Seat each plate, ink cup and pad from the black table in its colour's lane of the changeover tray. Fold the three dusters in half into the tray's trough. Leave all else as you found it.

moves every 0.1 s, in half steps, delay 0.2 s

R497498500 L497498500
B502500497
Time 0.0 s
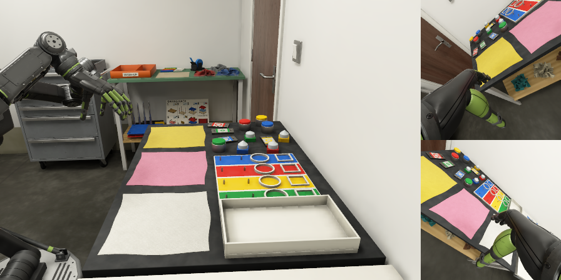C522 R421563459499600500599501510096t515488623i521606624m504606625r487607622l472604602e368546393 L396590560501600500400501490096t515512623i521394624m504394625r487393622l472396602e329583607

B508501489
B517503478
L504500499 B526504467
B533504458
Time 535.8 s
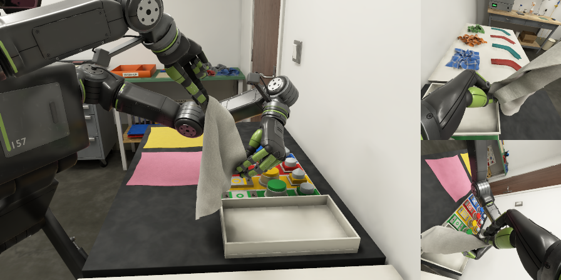C522 R495535401554584502496500600000t514539626i525549625m507552627r490541560l479541554e414512334 L518576401434574487469489594000t515461626i525452625m507449627r490457556l478458551e484568466

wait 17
L493500500
L487502499
L483504500
L481506501
L481508501
L480508500
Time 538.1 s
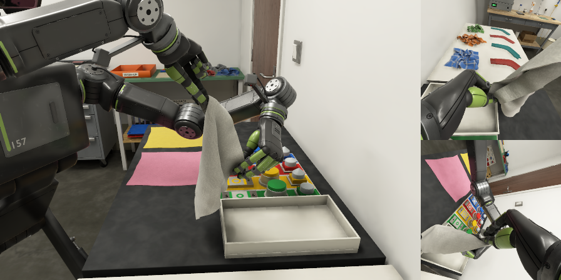C522 R495535401554584502496500600000t514539626i525549625m507552627r490541560l479541554e414512334 L516577401434574487469489594000t515461626i525452625m507449627r490457556l478458551e483571468

L482508498
L483506500
L486504500
L490502500
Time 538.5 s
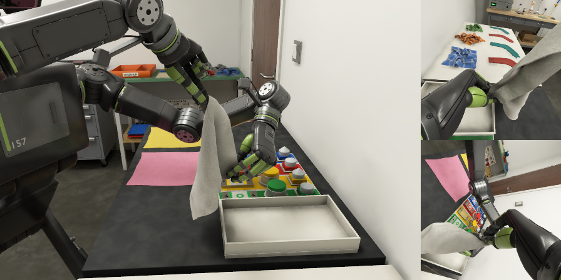C522 R495535401554584502496500600000t514539626i525549625m507552627r490541560l479541554e414512334 L512579401434574487469489594000t515461626i525452625m507449627r490457556l478458551e482574469

hold
hold
hold
L496498501t501484495i497505498m499507495r500500501l500500501
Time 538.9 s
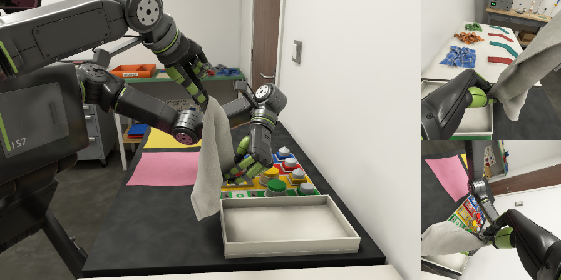C522 R495535401554584502496500600000t514539626i525549625m507552627r490541560l479541554e414512334 L511581401434574487469489594000t515461626i525452625m507449627r490457556l478458551e481576470

Lt501494498i500495501m500499497r500502503l501502502
Lt500505498i500489501m500491498r500501505l501502505
Lt500510498i500486501m500488499r500502505l501502507
Lt500512498i499488499m499489499r500501504l500501506
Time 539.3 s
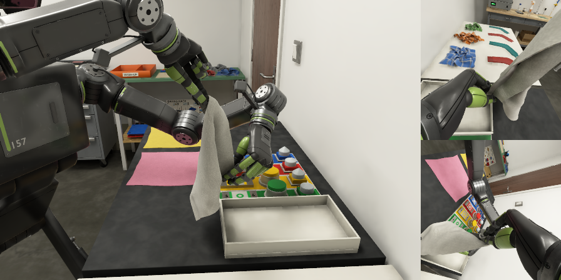C522 R495535401554584502496500600000t514539626i525549625m507552627r490541560l479541554e414512334 L511581401434574487469489594000t515459625i525447626m507446626r490459559l479460553e481576470

Lt500508500i499493499m500494500r500500502
Lt500503500i499498499m500499500r500500502l500500502
Lr500500502
Lt500499500i500501500
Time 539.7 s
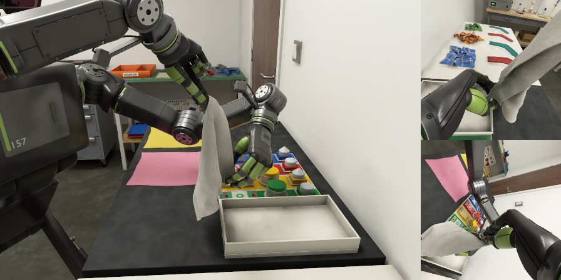C522 R495535401554584502496500600000t514539626i525549625m507552627r490541560l479541554e414512334 L511581401434574487469489594020t515471624i524436625m506436625r490459563l478461559e481576470

Lr500500502
L500496500
L503494500
L503492500
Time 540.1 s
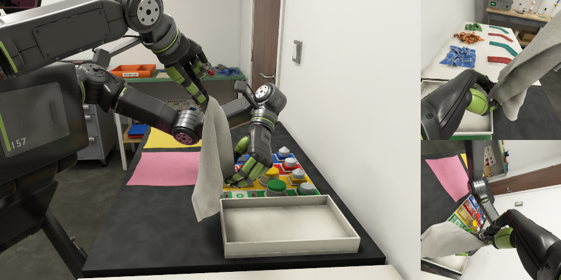C522 R495535401554584502496500600000t514539626i525549625m507552627r490541560l479541554e414512334 L511581401434574487469489594018t515470624i524437625m507437625r490459565l479461559e481576470

L503492500
L506494501
L506494501
L503492500
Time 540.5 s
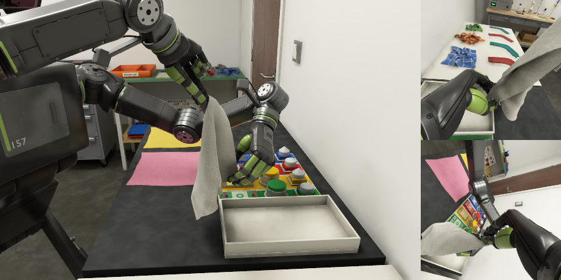C522 R495535401554584502496500600000t514539626i525549625m507552627r490541560l479541554e414512334 L513580401434574487469489594018t515470624i524437625m507437625r490459565l479461559e482574469

hold
hold
hold
hold
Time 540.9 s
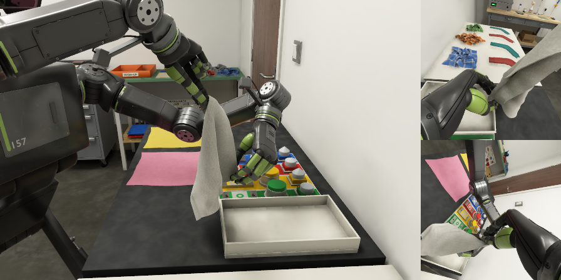C522 R495535401554584502496500600000t514539626i525549625m507552627r490541560l479541554e414512334 L513579401434574487469489594018t515470624i524437625m507437625r490459565l479461559e482573469

hold
hold
hold
hold
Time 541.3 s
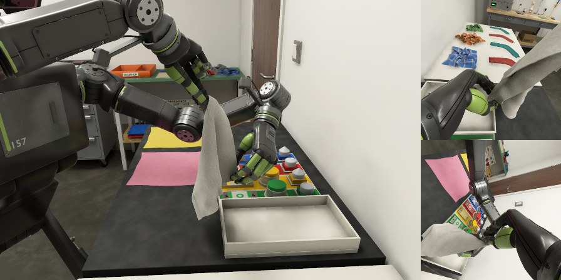C522 R495535401554584502496500600000t514539626i525549625m507552627r490541560l479541554e414512334 L513579401434574487469489594018t515470624i524437625m507437625r490459565l479461559e482573469

hold
hold
hold
hold
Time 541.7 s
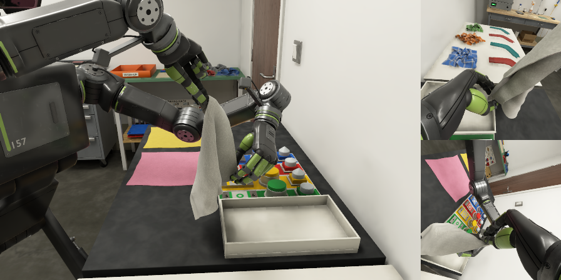C522 R495535401554584502496500600000t514539626i525549625m507552627r490541560l479541554e414512334 L513579401434574487469489594018t515470624i524437625m507437625r490459565l479461559e482573469

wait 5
L501502502
L505506504
L508508504
L508508504
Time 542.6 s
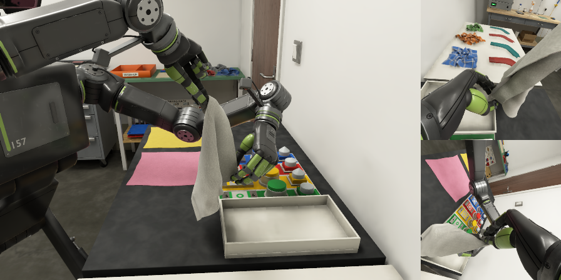C522 R495535401554584502496500600000t514539626i525549625m507552627r490541560l479541554e414512334 L514580402434574487469489594018t515470624i524437625m507437625r490459565l479461559e482573469

hold
hold
L497498500
hold
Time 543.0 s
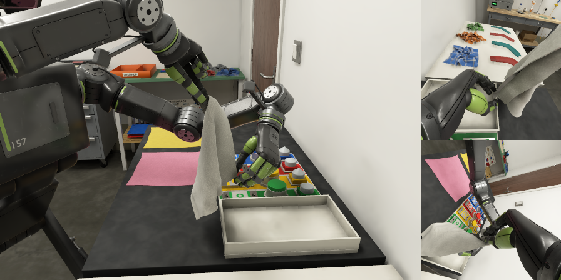C522 R495535401554584502496500600000t514539626i525549625m507552627r490541560l479541554e414512334 L516581402434574487469489594018t515470624i524437625m507437625r490459565l479461559e483573469

hold
hold
hold
hold
hold
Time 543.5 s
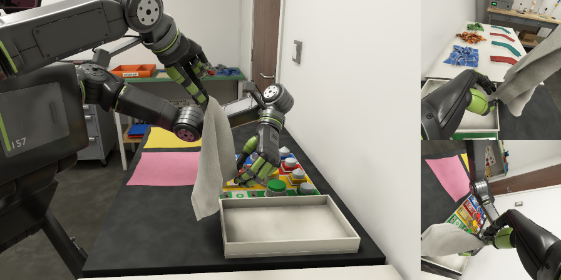C522 R495535401554584502496500600000t514539626i525549625m507552627r490541560l479541554e414512334 L516581402434574487469489594018t515470624i524437625m507437625r490459565l479461559e483573469

hold
hold
hold
hold
hold
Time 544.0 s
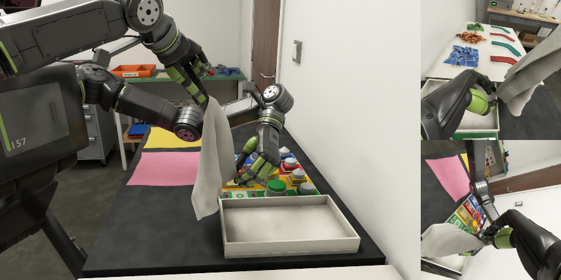C522 R495535401554584502496500600000t514539626i525549625m507552627r490541560l479541554e414512334 L516581402434574487469489594018t515470624i524437625m507437625r490459565l479461559e483573469

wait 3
Lt500496500i500504500m500505500
L497498500
Lt500496500i500504500m500505500
Lt500496500i500505500m500505500
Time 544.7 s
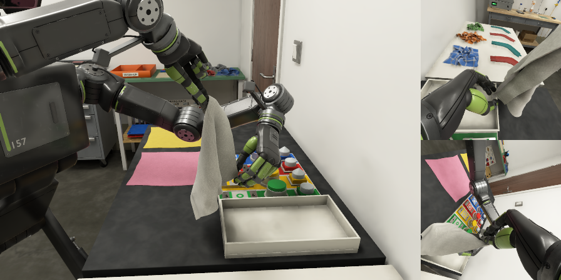C522 R495535401554584502496500600000t514539626i525549625m507552627r490541560l479541554e414512334 L516581402434574487469489594014t515468624i524438625m507439625r490459565l479461559e483573469

L496498501t500496500m500505500
Lt500496500i500505500m500505500
Lt500496500i500505500m500505500
Lt500496500i500505500m500505500
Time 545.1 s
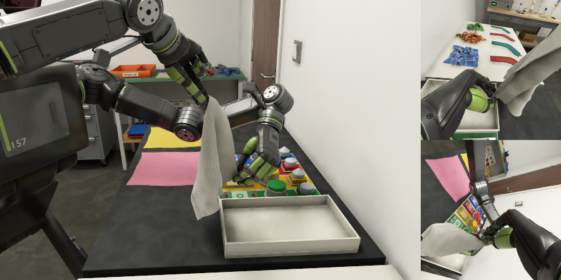C522 R495535401554584502496500600000t514539626i525549625m507552627r490541560l479541554e414512334 L516582403434574487469489594003t515463624i524444625m507446625r490459565l479461559e483573469

Lt500496500i500505500m500506500
Lt500495500i499506499
Lt500494500
Lt500493499
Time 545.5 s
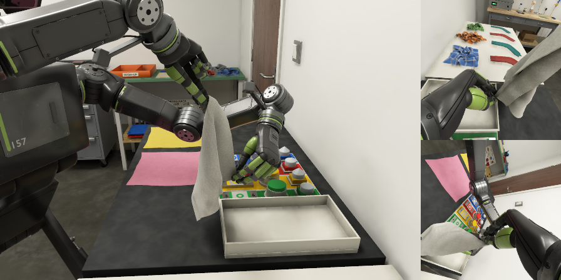C522 R495535401554584502496500600000t514539626i525549625m507552627r490541560l479541554e414512334 L516582403434574487469489594000t515460625i525449626m507451626r490459565l479461559e483573469

Li499503499m499502499
Lt501493497i499505498m499504498
Lt501488496i498507498m499506497r500500497l501500497
Lt501487495i498507497m499507496
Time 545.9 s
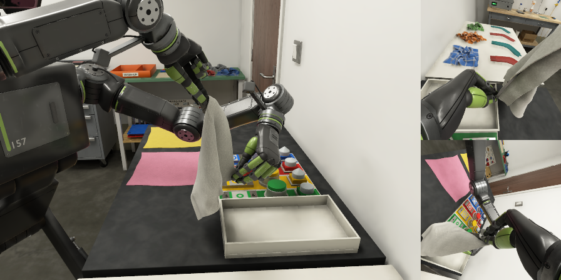C522 R495535401554584502496500600000t514539626i525549625m507552627r490541560l479541554e414512334 L516582403434574487469489594000t515459626i524450626m506452626r490459565l479461559e483573469

hold
Lr500500497l501500497
hold
Li497506498r500500497
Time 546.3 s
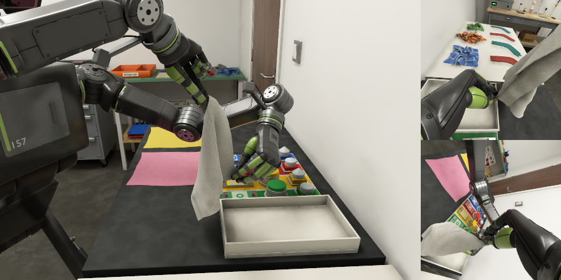C522 R495535401554584502496500600000t514539626i525549625m507552627r490541560l479541554e414512334 L516582403434574487469489594000t515458625i525451625m506453626r490459563l479461557e483573469

Lr500500497l500500498
Ll500500498
Lr499499497
Ll500499499
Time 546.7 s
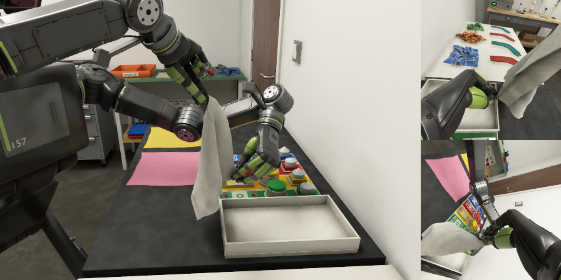C522 R495535401554584502496500600000t514539626i525549625m507552627r490541560l479541554e414512334 L516582403434574487469489594000t514459625i524451625m505453626r491460559l479461553e483573469

Ll500499499
Lr500499499
L500496500l500499499
L504492499r500499499
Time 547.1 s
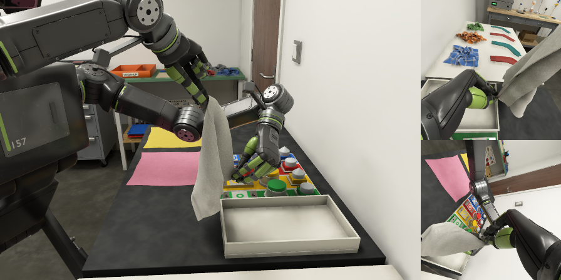C522 R495535401554584502496500600000t514539626i525549625m507552627r490541560l479541554e414512334 L516582403434574487469489594000t514459625i524451625m505453626r490459557l479460552e483573469

L507488500r500499499l500499499
L510486500
L513486501l500499500
L513486501
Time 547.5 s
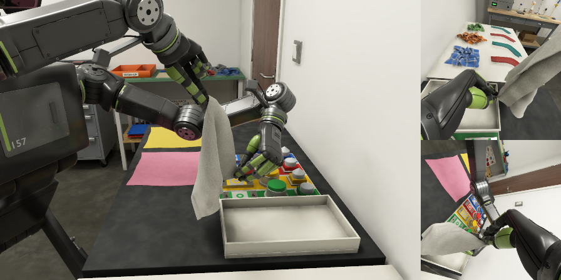C522 R495535401554584502496500600000t514539626i525549625m507552627r490541560l479541554e414512334 L518580403434574487469489594000t514459625i524451625m505453626r490458556l478459551e484571468

L513484501
L513484501
L513484501
L510486500
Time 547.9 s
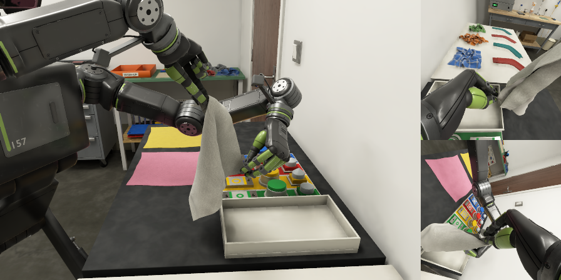C522 R495535401554584502496500600000t514539626i525549625m507552627r490541560l479541554e414512334 L522577403434574487469489594000t514459625i524451625m505453626r490457556l478458551e485566466

L507490500
L504492499
L501494502
L498494501
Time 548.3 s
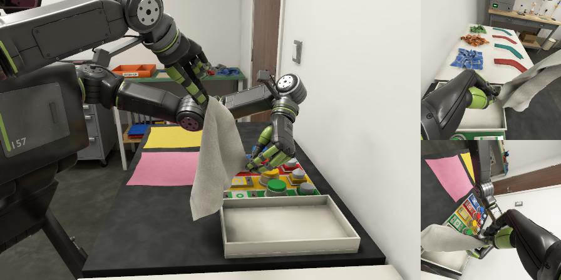C522 R495535401554584502496500600000t514539626i525549625m507552627r490541560l479541554e414512334 L524575403434574487469489594000t514459625i524451625m505453626r490457556l478458551e486562464

hold
hold
hold
hold
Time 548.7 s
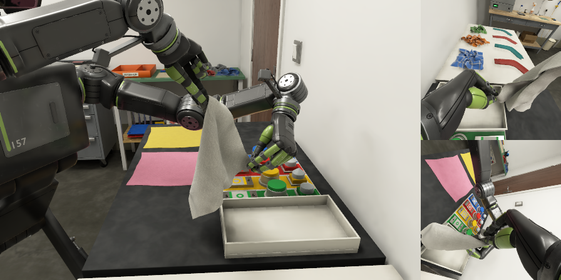C522 R495535401554584502496500600000t514539626i525549625m507552627r490541560l479541554e414512334 L524575404434574487469489594000t514459625i524451625m505453626r490457556l478458551e486561464

hold
hold
hold
hold
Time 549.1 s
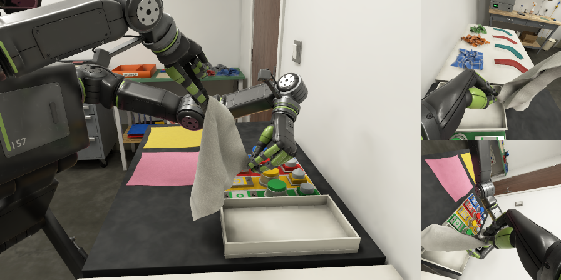C522 R495535401554584502496500600000t514539626i525549625m507552627r490541560l479541554e414512334 L524575403434574487469489594000t514459625i524451625m505453626r490457556l478458551e486562464

hold
hold
hold
hold
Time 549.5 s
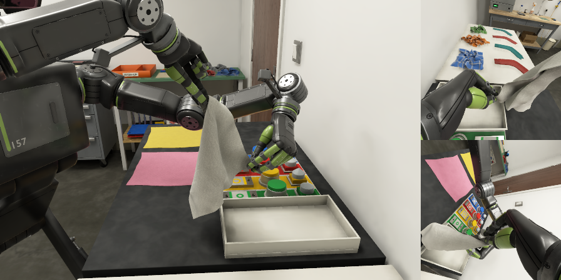C522 R495535401554584502496500600000t514539626i525549625m507552627r490541560l479541554e414512334 L524575403434574487469489594000t514459625i524451625m505453626r490457556l478458551e486562464

hold
hold
hold
hold
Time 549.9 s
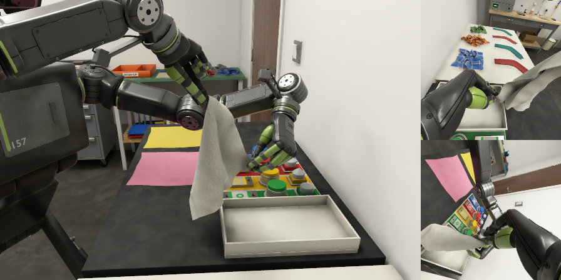C522 R495535401554584502496500600000t514539626i525549625m507552627r490541560l479541554e414512334 L524575403434574487469489594000t514459625i524451625m505453626r490457556l478458551e486562464

hold
hold
R500498500 L503490500500502493500
R504500499 L512480499502504486500
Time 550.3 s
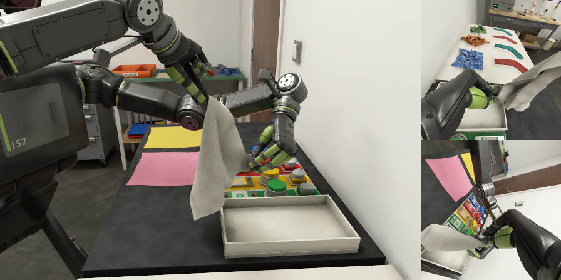C522 R495535401554584502496500600000t514539626i525549625m507552627r490541560l479541554e414512334 L524575403434574487469489594000t514459625i524451625m505453626r490457556l478458551e486562464

R508502501500500503500 L517472500503506480500
R511502502 L522468499501508474500
R514502502 L526466501502508472500
R516502501500500500500 L526464501504508470500
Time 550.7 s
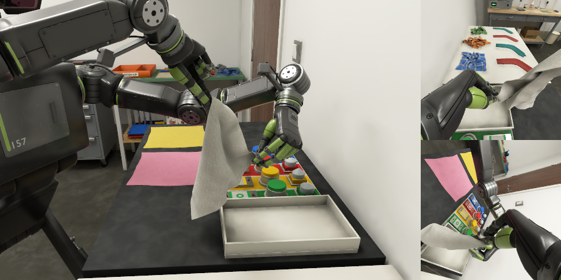C522 R498536402553585502496500600000t514539626i525549625m507552627r490541560l479541554e416512337 L529571404445583490472492596000t514458625i524451625m505453626r490457556l478458551e488555462

R516504501 L526462501504508470500
R514504502500500503500 L526462501504508470500
R512506504 L526464501504508470500
R512506504 L524464503504508470500
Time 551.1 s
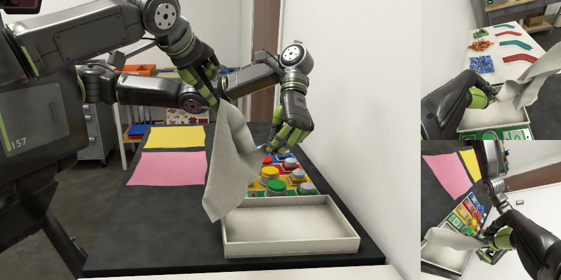C522 R502537402552585502496500600000t514539626i525549625m507552627r490541560l479541554e418513340 L537563405463593496476495597000t514458625i524451625m505453626r490457556l478458551e488546460

R513506501500500500500 L524464503504508470500
R513508501501500502500 L526466501504508470500
R511508502 L526466501504508470500
R510510503498500501500 L526468501504508470500
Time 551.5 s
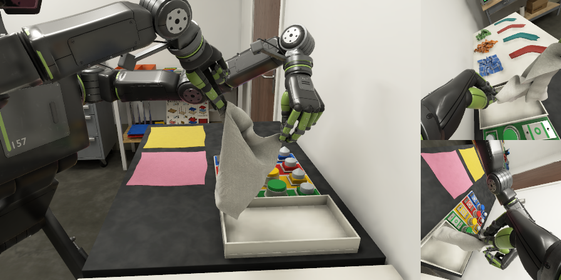C522 R505539403551586502496500600000t514539626i525549625m507552627r490541560l479541554e421515344 L544557405484599501481496598000t514458625i524451625m505453626r490457556l478458551e488538459

R510510503498500501500 L526468501502508472500
R510512503 L528470502501508470500
R510512503501500502500 L528472502501506470500
R510512503 L528472502501506470500
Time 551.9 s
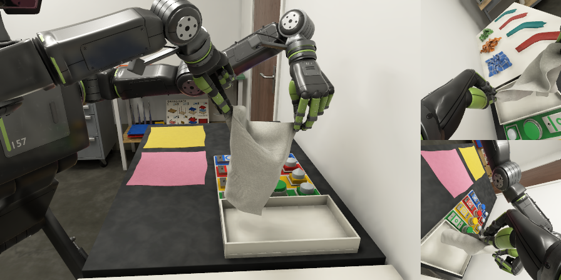C522 R508542404550587502496500600000t514539626i525549625m507552627r490541560l479541554e423516347 L552550406506600503486498599000t514458625i524451625m505453626r490457556l478458551e488533458

R510510503500500503500 L528472502501506470500
R508510501 L530474504501506470500
R510512503 L530474504500506468500
R510512503500500500500 L530474504501506470500
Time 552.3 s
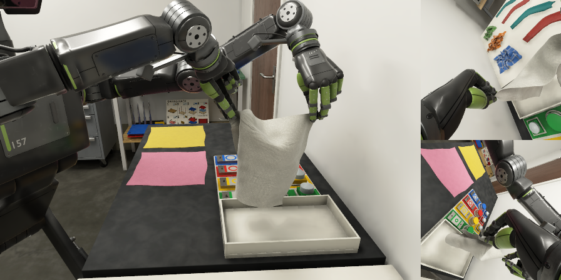C522 R511545405548588502496500600000t514539626i525549625m507552627r490541560l479541554e425518351 L560545407528596503490499600000t514458625i524451625m505453626r490457556l478458551e488531459

R507510503501500502500 L527476503500506473500
R506508501 L521478502500506476500
R504506502 L516482501500504480500
R503504500498500501500 L510486500500504486500
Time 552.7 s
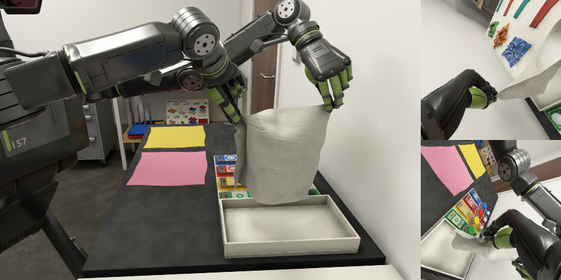C522 R514548406547588502496500600000t514539626i525549625m507552627r490541560l479541554e427520354 L568540408547588502495500600000t514458625i524451625m505453626r490457556l478458551e488531461

L503492500500502493500
hold
hold
hold
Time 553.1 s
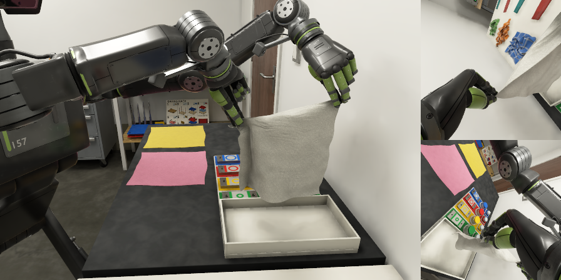C522 R515549406547588502496500600000t514539626i525549625m507552627r490541560l479541554e428520355 L570538408553585502496500600000t515458625i524451625m505453626r490457556l478458551e488531461

hold
R496498501
hold
hold
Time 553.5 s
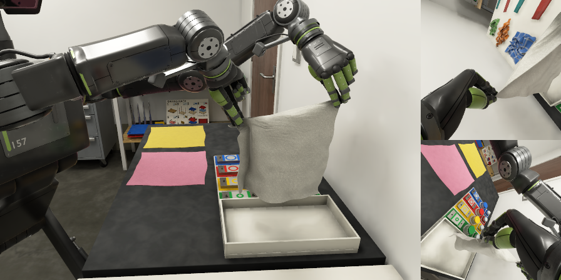C522 R515549406547588502496500600000t514539626i525549625m507552627r490541560l479541554e428520355 L570538408553585502496500600000t514458625i524451625m505453626r490457556l478458551e488531461

hold
hold
hold
hold
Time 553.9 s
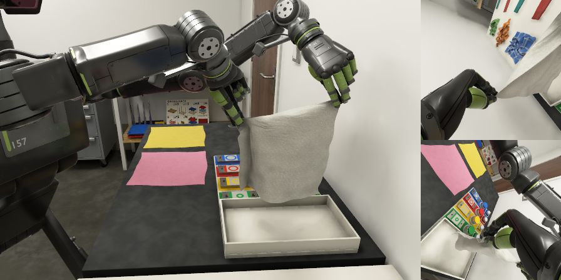C522 R515549406547588502496500600000t514539626i525549625m507552627r490541560l479541554e428520355 L570538408553585502496500600000t514458625i524451625m505453626r490457556l478458551e488531461

hold
hold
hold
hold
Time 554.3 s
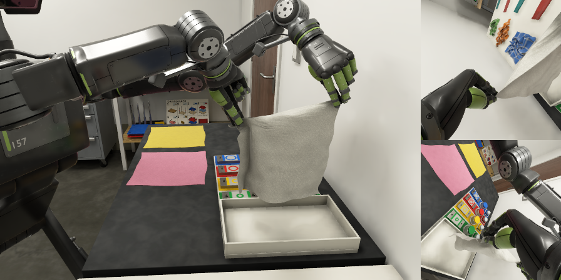C522 R515549406547588502496500600000t514539626i525549625m507552627r490541560l479541554e428520355 L570538408553585502496500600000t514458625i524451625m505453626r490457556l478458551e488531461

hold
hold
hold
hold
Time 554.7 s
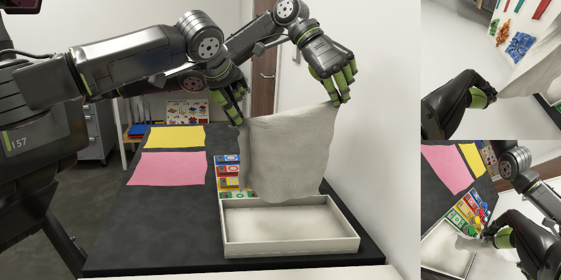C522 R515549406547588502496500600000t514539626i525549625m507552627r490541560l479541554e428520355 L570538408553585502496500600000t514458625i524451625m505453626r490457556l478458551e488531461

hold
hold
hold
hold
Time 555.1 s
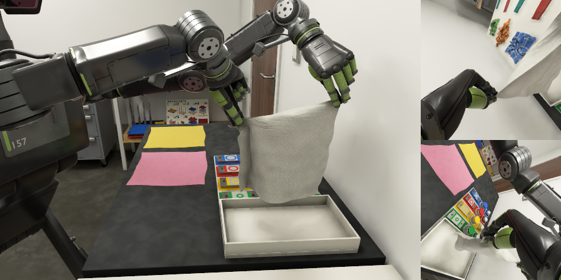C522 R515549406547588502496500600000t514539626i525549625m507552627r490541560l479541554e428520355 L570538408553585502496500600000t514458625i524451625m505453626r490457556l478458551e488531461

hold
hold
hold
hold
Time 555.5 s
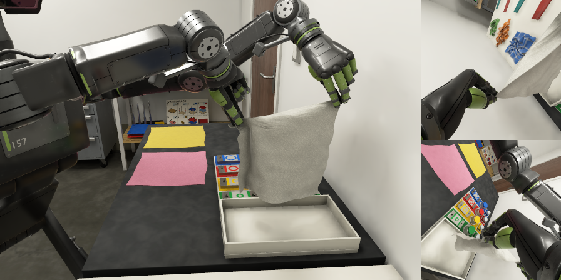C522 R515549406547588502496500600000t514539626i525549625m507552627r490541560l479541554e428520355 L570538408553585502496500600000t514458625i524451625m505453626r490457556l478458551e488531461

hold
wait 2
R494502502 L495500503
R494506502501500502500 L496502505
R493510505501500504500 L497506507
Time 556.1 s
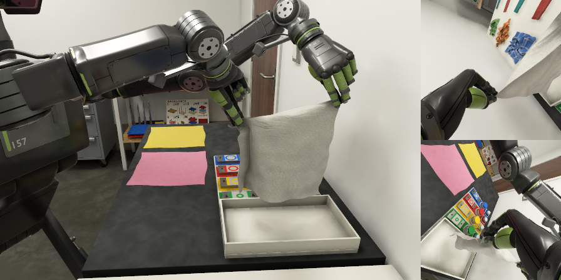C522 R515549406547588502496500600000t514539626i525549625m507552627r490541560l479541554e428521355 L570538408553585502496500600000t514458625i524451625m505453626r490457556l478458551e488532461

R493514507501500504500 L497508507
R493516507501500504500 L499510508
R492514506 L500508507
R493510505500500503500 L498506504
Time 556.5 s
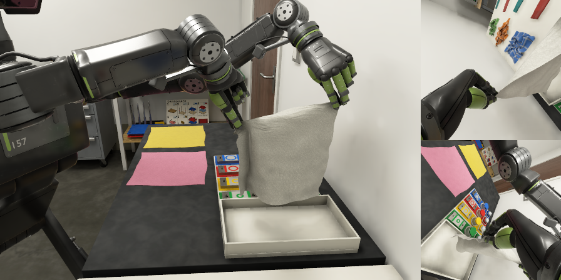C522 R514552407544590502496500600000t514538626i525549625m507552627r490541560l479541554e428522356 L570540410553585502496500600000t514458625i524451625m505453626r490457556l478458551e488534463

R494506502 L495504503
hold
hold
hold
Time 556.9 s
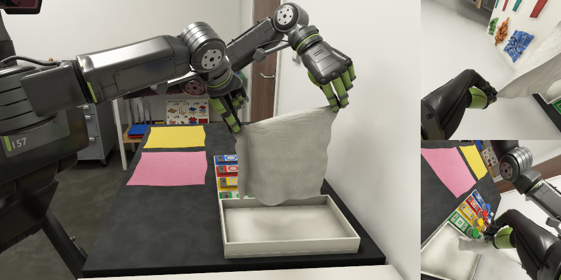C522 R513555408543590502496500600000t514538626i525549625m507552627r490541560l479541554e429523356 L570542411553585502496500600000t514458625i524451625m505453626r490457556l478458551e489535464

hold
hold
hold
hold
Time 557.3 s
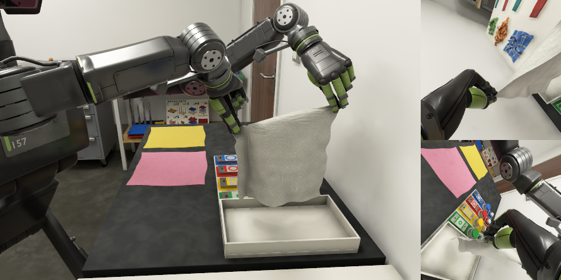C522 R513555408543590502496500600000t514538626i525549625m507552627r490541560l479541554e429523356 L570542411553585502496500600000t514458625i524451625m505453626r490457556l478458551e489535464

hold
hold
hold
hold
